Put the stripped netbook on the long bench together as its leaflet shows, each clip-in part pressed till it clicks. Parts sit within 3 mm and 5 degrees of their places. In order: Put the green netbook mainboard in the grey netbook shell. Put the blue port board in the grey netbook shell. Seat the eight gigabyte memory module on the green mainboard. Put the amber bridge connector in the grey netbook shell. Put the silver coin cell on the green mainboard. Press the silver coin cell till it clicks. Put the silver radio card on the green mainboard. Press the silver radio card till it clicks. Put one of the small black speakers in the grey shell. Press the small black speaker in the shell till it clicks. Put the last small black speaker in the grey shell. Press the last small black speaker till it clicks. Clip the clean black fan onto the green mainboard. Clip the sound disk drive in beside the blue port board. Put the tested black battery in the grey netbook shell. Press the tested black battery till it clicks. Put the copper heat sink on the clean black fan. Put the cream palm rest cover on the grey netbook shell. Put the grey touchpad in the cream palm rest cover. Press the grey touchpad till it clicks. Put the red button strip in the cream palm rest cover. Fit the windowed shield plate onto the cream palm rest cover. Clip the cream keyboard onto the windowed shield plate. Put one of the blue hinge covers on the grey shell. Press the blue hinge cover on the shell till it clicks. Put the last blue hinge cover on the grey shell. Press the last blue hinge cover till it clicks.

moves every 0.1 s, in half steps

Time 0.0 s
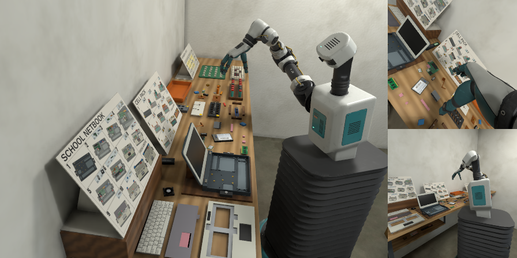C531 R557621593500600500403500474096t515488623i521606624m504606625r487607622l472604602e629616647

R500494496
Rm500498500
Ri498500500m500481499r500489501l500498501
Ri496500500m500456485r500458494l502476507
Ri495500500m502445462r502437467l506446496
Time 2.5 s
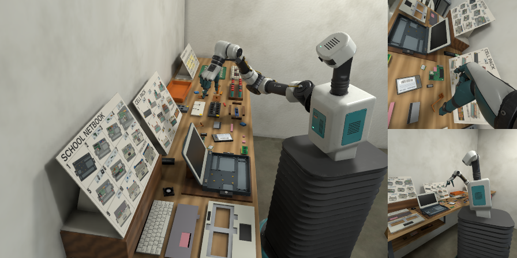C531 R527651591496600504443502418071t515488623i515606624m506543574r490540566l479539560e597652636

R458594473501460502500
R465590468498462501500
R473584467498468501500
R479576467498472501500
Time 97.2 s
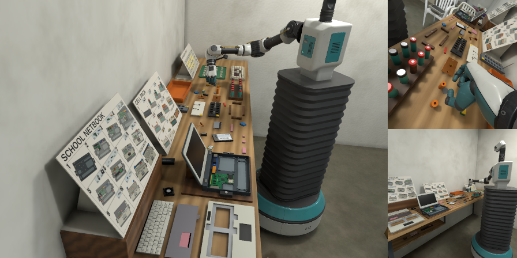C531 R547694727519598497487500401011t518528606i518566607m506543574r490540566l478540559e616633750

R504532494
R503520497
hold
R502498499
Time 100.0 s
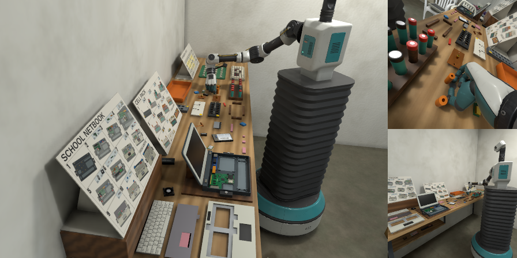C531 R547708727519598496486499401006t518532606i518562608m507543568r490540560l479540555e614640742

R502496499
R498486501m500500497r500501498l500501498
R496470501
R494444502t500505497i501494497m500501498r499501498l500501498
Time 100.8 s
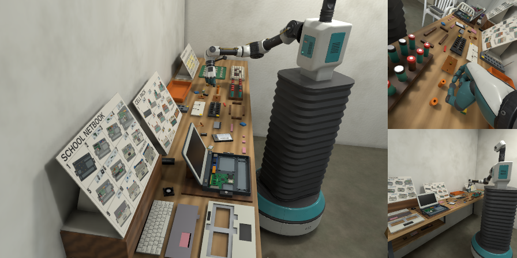C531 R545693728519598496486499401006t518531607i518561608m507545565r490542557l479541552e614634748

R501478497r500500502
R501494497
hold
hold
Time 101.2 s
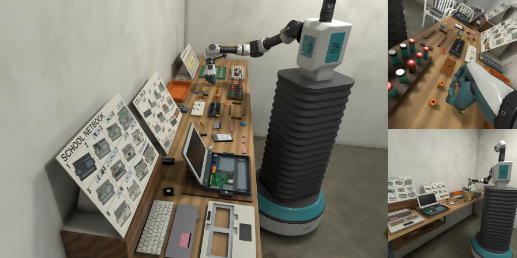C531 R545691728520598496486499401006t517531607i518562608m507545566r490542559l479541553e614632749

B501502501
B504508506
B508516512
B512525519
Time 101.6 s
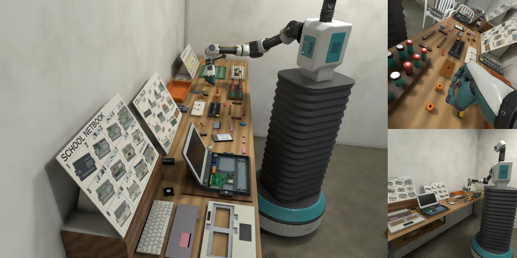C531 R544691723520598495487498401006t517531607i518562608m507545566r490542559l479541553e612632744

B516533525
B520542532
B523548537
B524554541
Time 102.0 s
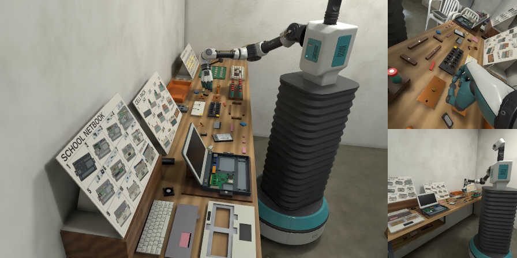C531 R537691693520598498496498400006t517531607i518562608m507545566r490542559l479541553e604632721

B527560545
B528563547
B529564548
B530567550
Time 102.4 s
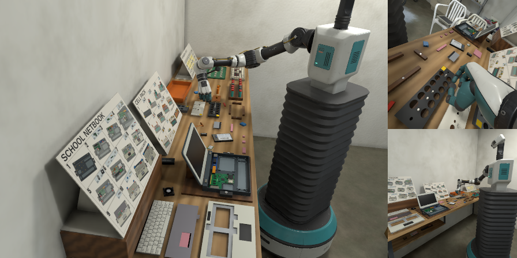C531 R533691646521598500509498400006t517531607i518562608m507545566r490542559l479541553e595633683

B530566550
B529565549
B529564548
B527559545
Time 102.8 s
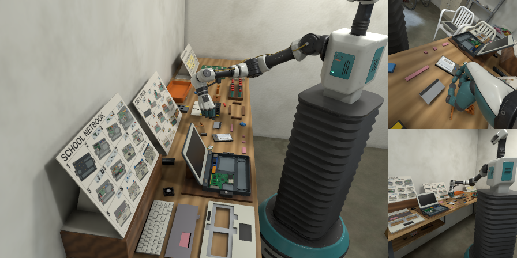C531 R534691596520598503523499403006t517531607i518562608m507545566r490542559l479541553e591633641

B525554541
B522548536
B519541531
B515533526
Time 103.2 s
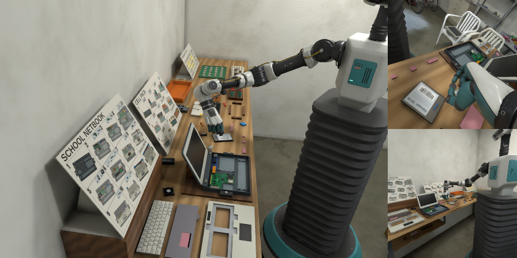C531 R541691559520598506534499406006t517531607i518562608m507545566r490542559l479541553e592632610

B511524519
B508516512
hold
hold
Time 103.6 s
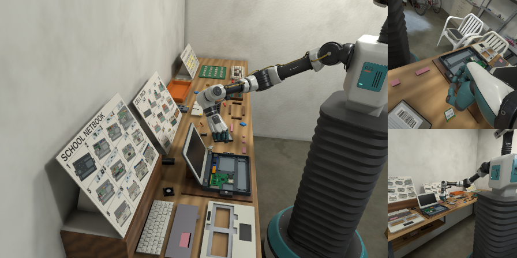C531 R544691546520598506537499407006t517531607i518562608m507545566r490542559l479541553e593632598

hold
R504496500
hold
hold
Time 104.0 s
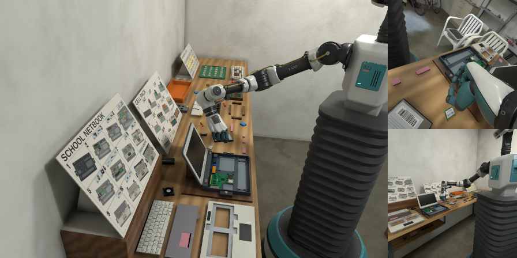C531 R544691546520598506537498407006t517531607i518562608m507545566r490542559l479541553e593633599

hold
hold
hold
R503496473500508500500
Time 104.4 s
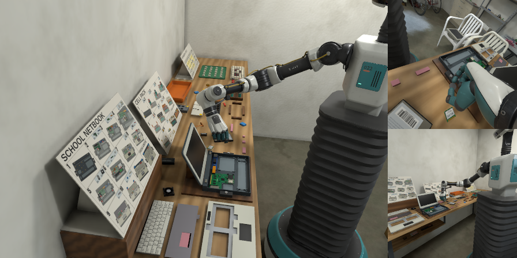C531 R544691546520598506537498407006t517531607i518562608m507545566r490542559l479541553e593633599

R502496442499518503500
R505496404499526503500
R508496384501528502500
R511498370500530500500
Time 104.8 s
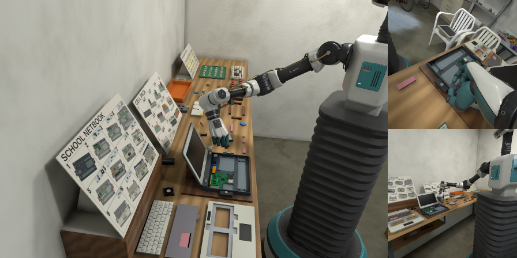C531 R544691531520598503524499403006t517531607i518562608m507545566r490542559l479541553e595638592

R511498364500532500500t501503498
R512498365501532502500i501496498
R512496365501532502500t501504498i501495498m500500499r500500499l500500499
R511498370499530503500t500505497m500500498r500501498l500501499
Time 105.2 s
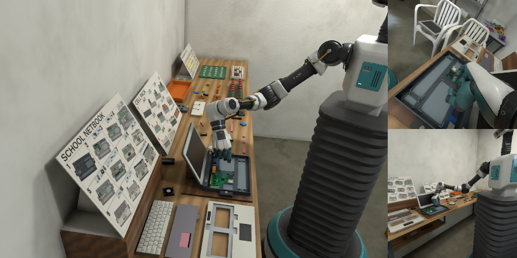C531 R546691506520598500503499400006t518532606i518561608m507545566r490542559l479541553e599647574

R510502379498528501500i501494497m500500497l500501498
R510514407499522503500t500506497i501493497r500501498
R509524437501516502500
R506520470
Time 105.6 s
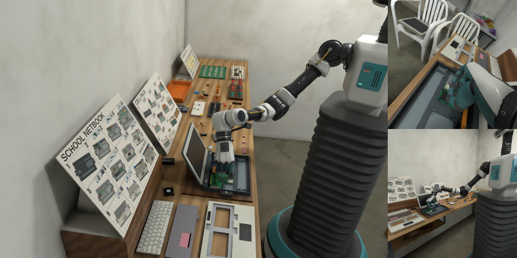C531 R547694486520598497488499401006t518532606i518562608m507545563r490543556l478542551e604651558

hold
hold
hold
hold
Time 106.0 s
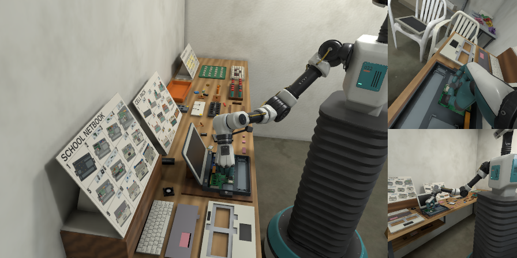C531 R548695485519598496487499401006t518532606i518561608m507544563r490543556l478542551e605651556

hold
R502508499500502496500
R502518499500502489500
R504524500
R504520500
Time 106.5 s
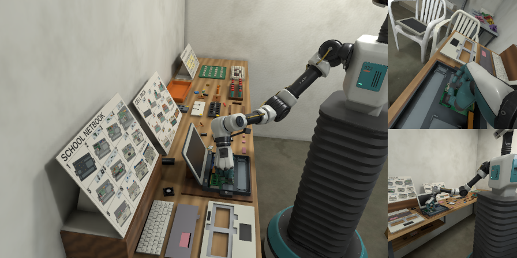C531 R548699485524597496486500401006t518532606i518561608m507544563r490543556l478542551e604650555

R504512500
R503502501500500500500
hold
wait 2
R502498499
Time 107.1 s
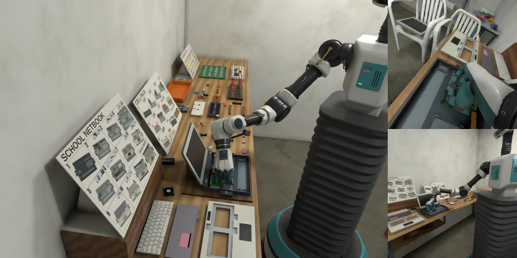C531 R548701485524597496486500401006t518532606i518561608m507544563r490543556l478542551e604650554

R502502499
R504504499499498498500
R504506499
R502506499
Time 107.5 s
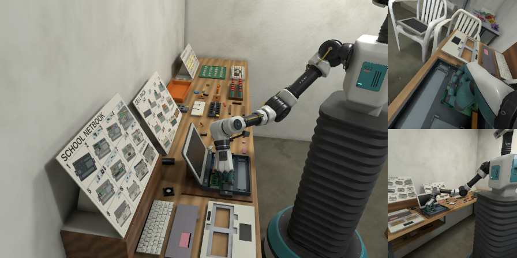C531 R548702485525597496487500401006t518532607i518561608m507544563r490543556l478542551e604650553

R503506501t499505497i501494497m500501499
R503496501t499505497
hold
hold
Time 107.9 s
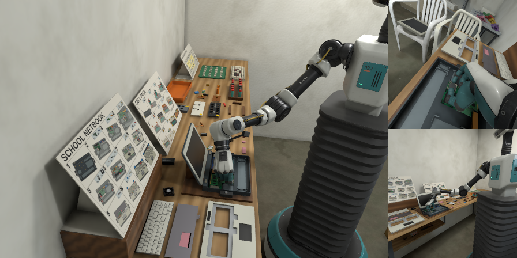C531 R548702485525597496487499401007t518531607i518561608m507545562r490543556l478542551e603650553

hold
hold
hold
Ri501495498
Rt500502499i501498499
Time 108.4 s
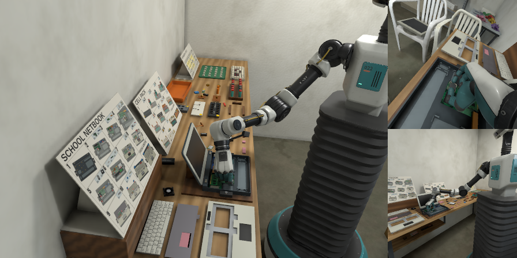C531 R548702485525597496487499401007t518531607i518561608m507545562r490543556l478542551e604650553

Rt500499500i500501500
Rt500497500i499503500
Rt500496500
Rt500498500
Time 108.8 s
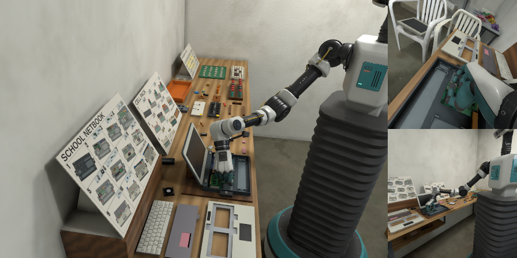C531 R548702485525597496487500401009t518530606i518563608m507545562r490543556l478542551e604650553

Ri500502500m500499503r500499502l500499501
R504490499501500504500m500498507r500497504l501497503
R504484494502500510500m500498507r500498506l500498505
R505484490503500520500m500499507r500499504l500499503
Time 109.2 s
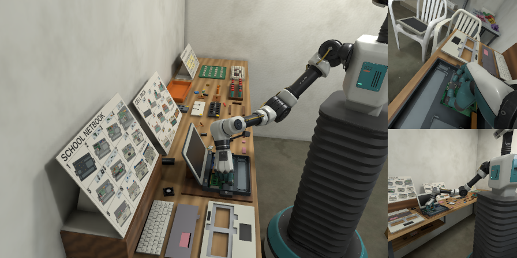C531 R548702485524597497487500401011t518528606i518565608m507544567r490541559l479539553e604650553

R504490488504502528500m500500505l500500502
R503494486506502532500r500500502l501500502
R503496486505502530500
R503494490503500520500m500500501r500500502l500500502
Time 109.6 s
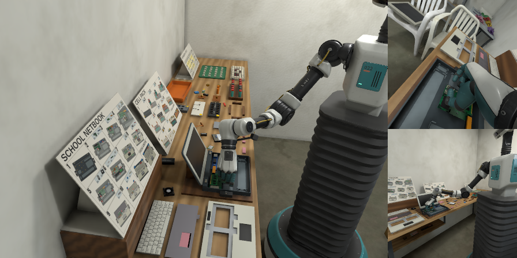C531 R547700482505600500486500401011t518528606i518566608m507543573r490540563l479539557e610655553

Rr500500502l500500502
R502496499501500504500r500500502
hold
Rl500500501
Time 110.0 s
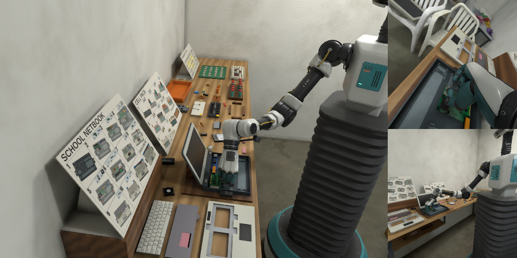C531 R547700481500600501486501401011t518528606i518566608m507543574r490540566l479539559e612656553

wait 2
R503500501498498501500
R503506501
R503512501
R503516501
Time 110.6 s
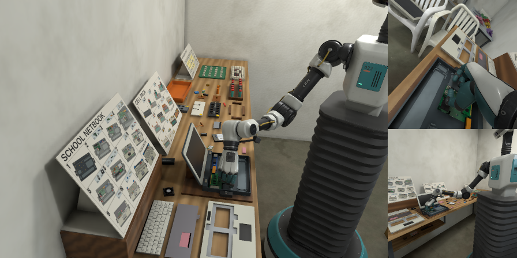C531 R547702481500600500487500401011t518528606i518566608m507543574r490540566l479539560e612656553

R503518501
R504524499t499500501
R504526499t499500502
R503528497
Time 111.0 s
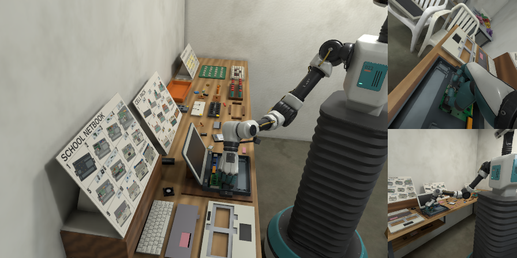C531 R547703482499600500487500401010t518529604i518566608m507543574r490540566l479539560e612656553

Rt499499503
Rt499499504
Rt498498505
R502522495
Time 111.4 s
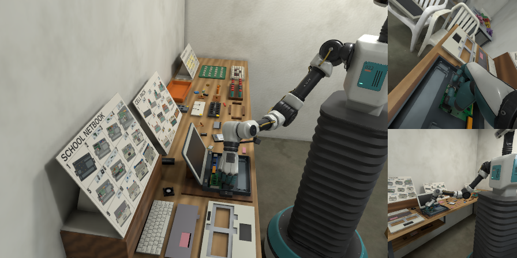C531 R547703482499600500486500401009t518530604i518566608m507543574r490540566l479539560e612656552

R502512495t498498506
R503500497
R503490497t498498505
R502480499t498499504
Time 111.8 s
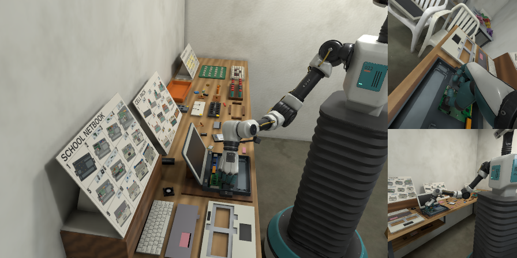C531 R547701481500600500487500401011t517528608i518566608m507543574r490540566l479539560e612656553

R502472499
R503466501t500500499
R504468500t501501497
R504476500
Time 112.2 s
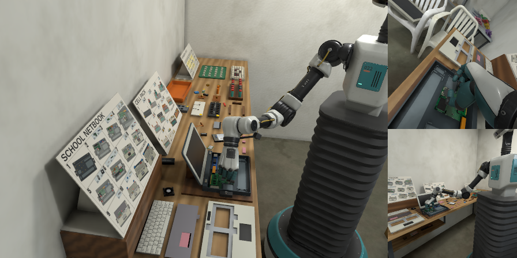C531 R547697481500600500487500401011t517528608i518566608m507543574r490540566l479539560e611656554

hold
hold
hold
R501482508500506500500t500496499i499503499
R498470518500512500500i499504499
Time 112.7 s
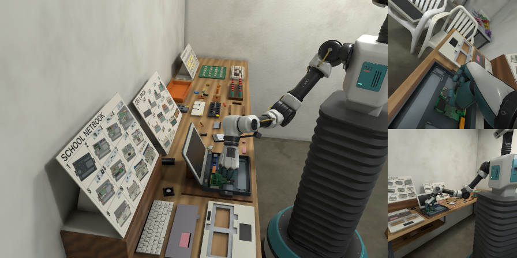C531 R547695482500600500486500401012t517528607i517566608m507543574r490540566l479539560e611655554

R493470543499530498500
R488482566499546496500
R483492585499560496500
R480496591499566496500
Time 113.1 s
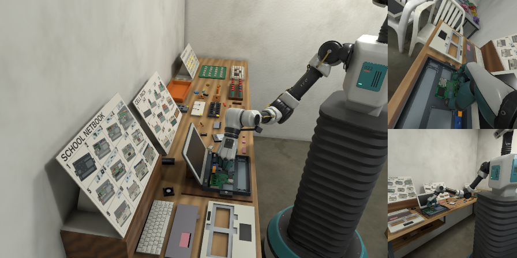C531 R545692492502600499461500408016t517525606i517570607m507543574r490540566l479539560e612658566

R480498595499570496500
R482496594497570497500
R482496594497568497500
R482496594497568497500
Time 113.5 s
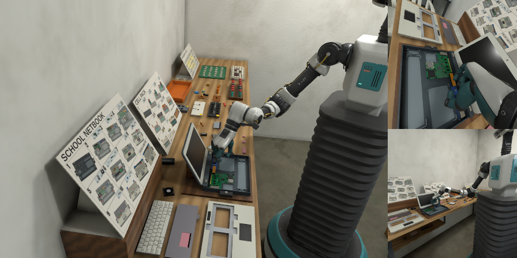C531 R541691510503600496425500434016t517525606i517570607m507543574r490540566l479539560e614658584

R480498595497570497500
R480498595497570497500
R481498592495570498500
R480498595496570500500
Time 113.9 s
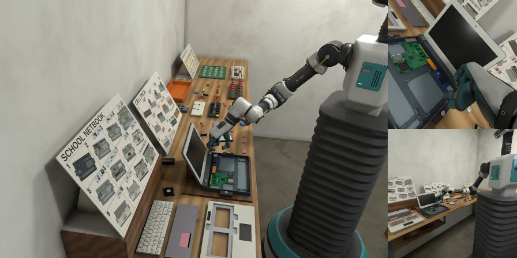C531 R536692528502600492403500474016t517525606i517570607m507543574r490540566l479539560e614653598

R482498594496570500500
R482498594497570499500
R482502590498566501500
R482510584498562501500
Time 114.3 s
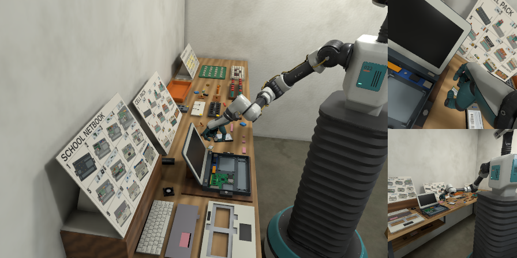C531 R532692546498599489402500519016t517525606i517570607m507543574r490540566l479539560e612647608

R488528560498546501500
R494540534498528501500
R499534513
hold
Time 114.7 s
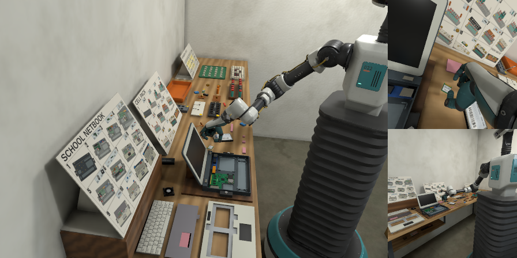C531 R530698555495599488408500540016t517525606i517570607m507543574r490540566l479539560e614648608

hold
hold
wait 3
R499498498
hold
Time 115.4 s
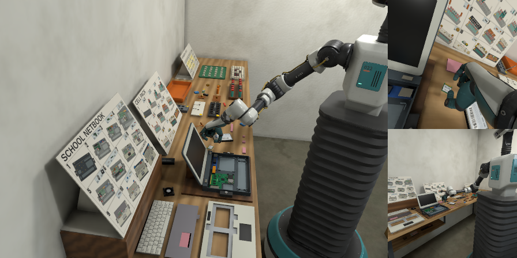C531 R530699555495599489408500540016t517525606i517570607m507543574r490540566l479539560e614648608

hold
hold
R503516497501502502500
R502534495
R505546496
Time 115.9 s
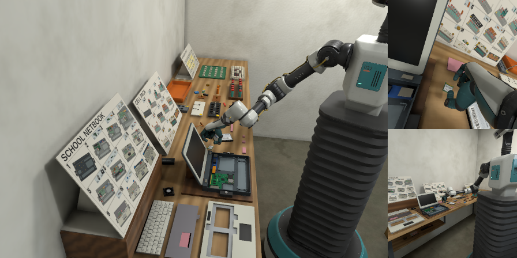C531 R530702554495599489409500540016t517525606i517570607m507543574r490540566l479539560e616651605

R501540497501500502500
R502524499
R502510499
hold
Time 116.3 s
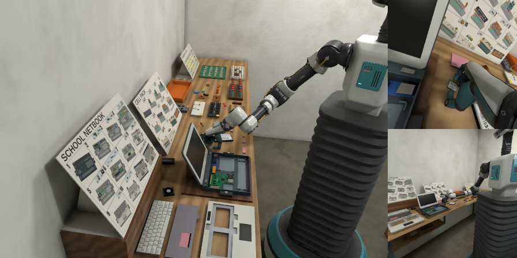C531 R530708554494599489409499540016t517525606i517570607m507543574r490540566l479539560e618654602

hold
hold
R502498499502500499500t500499501
R500500500
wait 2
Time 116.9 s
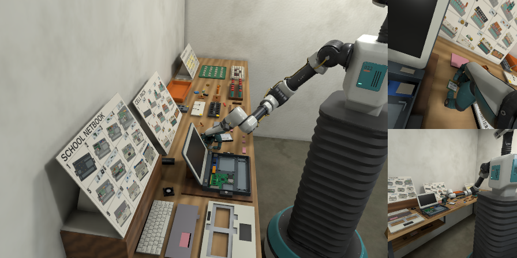C531 R530708554494599490408499540017t517524606i517570607m507543574r490540566l479539560e618654602

Rt500504501i500495501
Rt500505500
Ri500495500
Ri500495500
Rt500499500i501497499
Rt500504498i501494497m500500498r500500498l500500498
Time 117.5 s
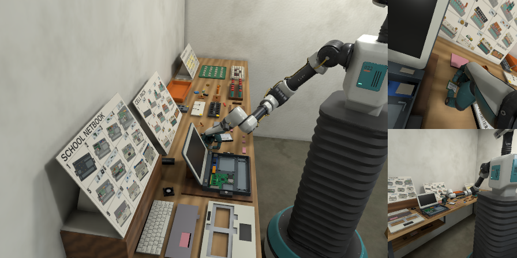C531 R530708554494599490408499540012t517527607i517565608m507543574r490540566l479539560e618654602

Rt501509497i502490495m500500497r500500497l501500497
Rt501510496i502490495m500500497
Rt501511496i502488495m500500497r500500497l501501497
Rm500500497r500500497
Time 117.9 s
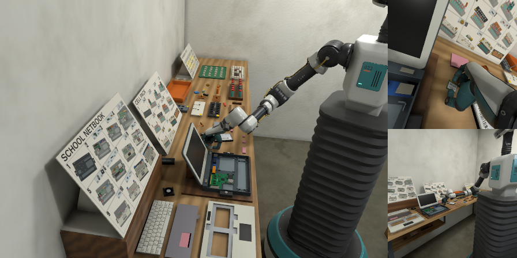C531 R530708554494599490408499540011t518528606i518565608m507543570r491540562l479540556e618654602

Rm500500497l500500498
Rm500500497r499500497l500500498
hold
Rm500500497r500501497l500501498
R502492499
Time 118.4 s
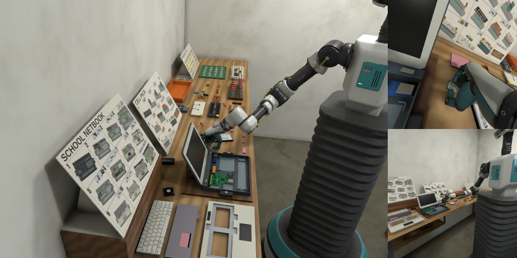C531 R530708554494599490408499540011t518528607i518565608m507543566r490540558l479540553e618654602

R502474499
R502446495i502488494m500501498r500501499l500501498
R503416486501498502500
R511416462500496500500
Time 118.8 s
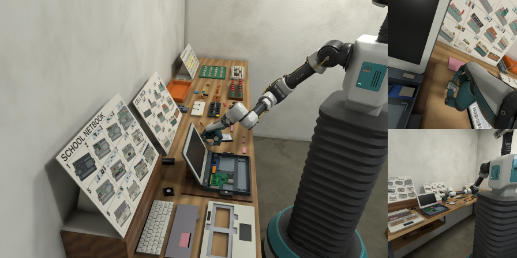C531 R530700554494599490408499540012t518527607i517565608m507544563r490542557l478541551e615651605

R523438425500490500500m500501499r499501499
R532468392501486497500
R536488378502484499500
R534496374500484500500
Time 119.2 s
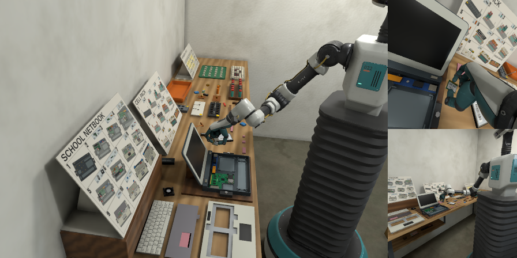C531 R535692537495599490406499533012t518527607i517565608m507545563r490542556l478542551e618659590

R537498375500484500500
R536498378500484500500
R536498380500484500500
R535500382500486500500
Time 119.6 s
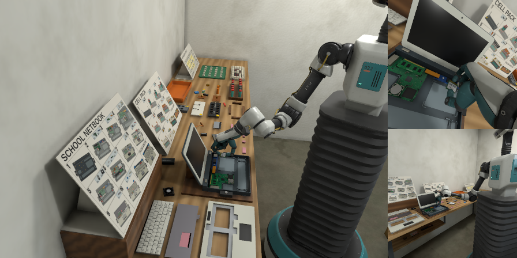C531 R542692514497599490403499523012t518527607i517565608m507545562r490542556l478542551e626665565

R535500382498486501500
R529508402498488501500
R523520430498490501500
R514522463
